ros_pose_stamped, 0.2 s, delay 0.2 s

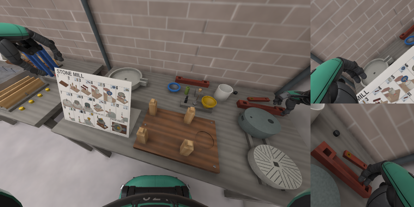R 469 -650 122, -7 -26 -96, 95 -31 2, 54, tips 15 12 124, 24 81 125, 6 81 126, -10 40 66, -22 39 59. L 444 328 381, 23 -10 -97, -88 41 -26, 50, tips 15 -14 124, 24 -79 126, 6 -79 126, -10 -40 66, -21 -39 59. Base. Head 0 42. Camera 146 0 550, 64 0 -77, 0 -100 0
right_pose: {position: {x: 0.4694, y: -0.6500, z: 0.1221}, orientation: {x: 0.801, y: 0.583, z: -0.105, w: 0.088}}
right_gripper: {position: 0.0538}
right_thumb: {thumb_x: 0.0150, thumb_y: 0.0123, thumb_z: 0.1243}
right_index: {index_x: 0.0241, index_y: 0.0808, index_z: 0.1254}
right_middle: {middle_x: 0.0064, middle_y: 0.0814, middle_z: 0.1258}
right_ring: {ring_x: -0.0096, ring_y: 0.0402, ring_z: 0.0656}
right_little: {little_x: -0.0216, little_y: 0.0391, little_z: 0.0594}
left_pose: {position: {x: 0.4441, y: 0.3284, z: 0.3811}, orientation: {x: -0.534, y: 0.836, z: -0.108, w: 0.071}}
left_gripper: {position: 0.0501}
left_thumb: {thumb_x: 0.0149, thumb_y: -0.0140, thumb_z: 0.1245}
left_index: {index_x: 0.0241, index_y: -0.0792, index_z: 0.1257}
left_middle: {middle_x: 0.0060, middle_y: -0.0791, middle_z: 0.1256}
left_ring: {ring_x: -0.0100, ring_y: -0.0402, ring_z: 0.0657}
left_little: {little_x: -0.0213, little_y: -0.0386, little_z: 0.0593}
base: {forward: 0.0000, left: 0.0000, turn_left: 0.000}
head: {pan: -0.001, tilt: 0.734}

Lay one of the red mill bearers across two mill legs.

right_pose: {position: {x: 0.5379, y: -0.6770, z: 0.0824}, orientation: {x: 0.773, y: 0.581, z: -0.201, w: 0.154}}
right_gripper: {position: 0.0537}
right_thumb: {thumb_x: 0.0149, thumb_y: 0.0125, thumb_z: 0.1243}
right_middle: {middle_x: 0.0065, middle_y: 0.0816, middle_z: 0.1258}
right_ring: {ring_x: -0.0096, ring_y: 0.0401, ring_z: 0.0656}
right_little: {little_x: -0.0214, little_y: 0.0391, little_z: 0.0595}
left_pose: {position: {x: 0.4440, y: 0.3284, z: 0.3811}, orientation: {x: -0.534, y: 0.836, z: -0.108, w: 0.070}}
left_gripper: {position: 0.0502}
left_thumb: {thumb_x: 0.0146, thumb_y: -0.0142, thumb_z: 0.1245}
left_middle: {middle_x: 0.0060, middle_y: -0.0790, middle_z: 0.1255}
left_ring: {ring_x: -0.0101, ring_y: -0.0404, ring_z: 0.0656}
left_little: {little_x: -0.0210, little_y: -0.0387, little_z: 0.0593}
base: {forward: 0.0000, left: 0.0001, turn_left: 0.000}
head: {pan: 0.002, tilt: 0.734}
